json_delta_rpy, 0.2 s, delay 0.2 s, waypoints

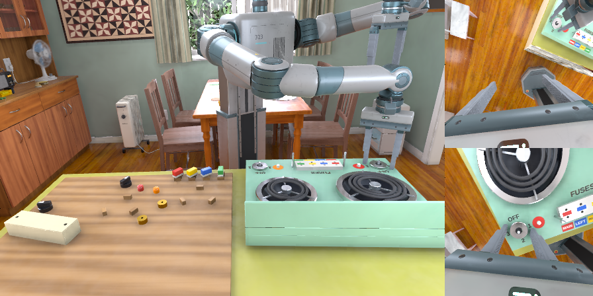R 656 34 76, 0 0 -100, -88 -47 0, 64. L 459 263 329, 0 0 -100, 0 -100 0, 128. Base. Camera 1165 -752 507, -82 40 -40, 46 89 -5

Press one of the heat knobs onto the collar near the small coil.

{"right": {"position": {"x": -9.2, "y": -17.7, "z": 50.0}, "rotation": {"roll": 0.3, "pitch": 0.2, "yaw": 0.0}}, "left": {"position": {"x": 0.1, "y": -0.4, "z": 0.1}, "rotation": {"roll": 0.1, "pitch": -0.1, "yaw": 0.0}}, "base": {"forward": 0.2, "left": -0.6, "turn_left": 0.0}}
